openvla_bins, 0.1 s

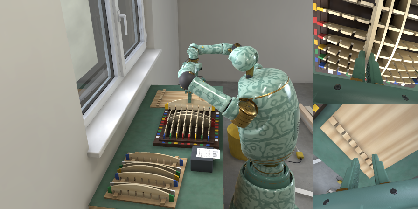R 266 -186 2147, 6 89 45, -80 -22 56, 25. L 206 -24 1866, 6 89 45, -19 45 -87, 5. Base. Camera 1001, -6 -89 -45

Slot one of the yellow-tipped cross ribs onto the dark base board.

128 128 128 128 128 128 58 128 134 131 128 128 128 0 128 128 128
